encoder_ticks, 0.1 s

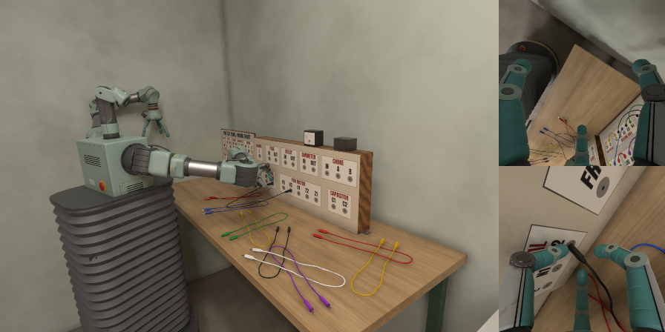R joints 71 57 -73 112 71 -98 -76, 592 -359 902, 63 -22 -74, -70 25 -67, 41, tips 0 -30 147, 24 14 146, -24 14 146. L joints 145 49 -124 95 -101 121 38, 442 335 1151, 5 5 -100, 74 67 7, 142, tips 0 82 147, 71 -41 147, -71 -41 147. Torso joints 301. Base. Camera -491 -1162 1330, 74 63 -24, 63 -77 -6
2857,2700,1216,3327,2853,929,1184,41,0,-30,147,24,14,146,-24,14,146,3702,2608,639,3132,893,3428,2481,142,0,82,147,71,-41,147,-71,-41,147,301,0,0,2048

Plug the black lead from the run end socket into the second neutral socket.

2871,2700,1214,3342,2886,896,1207,92,0,-54,146,48,29,146,-48,28,146,3699,2609,638,3128,893,3427,2477,142,0,82,147,71,-41,147,-71,-41,147,301,0,0,2048
